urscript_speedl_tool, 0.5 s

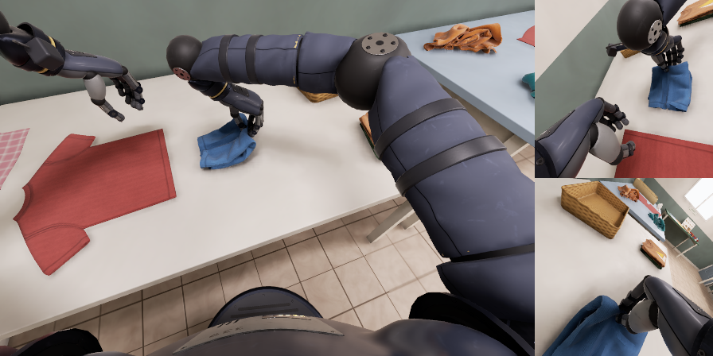R -54 392 443, -3 100 -1, 96 3 28, 1, tips 13 36 125, 18 52 126, 4 50 126, -12 47 122, -28 49 109. L -305 297 391, 0 100 0, -50 0 -87, 30, tips 15 -24 124, 21 -69 125, 4 -69 125, -13 -69 122, -28 -72 109. Base. Head -5 55. Camera 459, 0 82 57, 100 0 0

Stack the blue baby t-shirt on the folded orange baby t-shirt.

speedl(in_tool([0.000, -0.006, -0.030, 0.04, -0.01, -0.01]), a=5) # right
rq_move(255) # right
set_thumb([0.000, 0.000, 0.000]) # right
set_index([0.000, 0.000, 0.000]) # right
set_middle([0.000, 0.000, 0.000]) # right
set_ring([0.000, 0.000, 0.000]) # right
set_little([0.000, 0.000, 0.000]) # right
speedl(in_tool([0.000, 0.000, 0.000, 0.00, 0.00, 0.00]), a=5) # left
rq_move(173) # left
set_thumb([0.000, 0.000, 0.000]) # left
set_index([0.000, 0.000, 0.000]) # left
set_middle([0.000, 0.000, 0.000]) # left
set_ring([0.000, 0.000, 0.000]) # left
set_little([0.000, 0.000, 0.000]) # left
set_base([0.000, 0.000, 0.000])
set_head([0.00, 0.00])
